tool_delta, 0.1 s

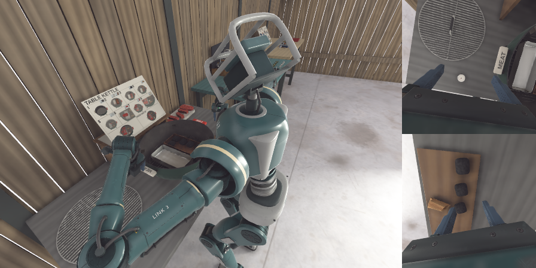R 88 715 1090, 0 100 0, -98 0 21, 61. L -319 555 459, -26 95 16, 53 0 85, 110. Base. Camera 856, -4 61 79, 100 7 0

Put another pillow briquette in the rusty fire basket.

R470473531500500496500 L500500500 B500500500
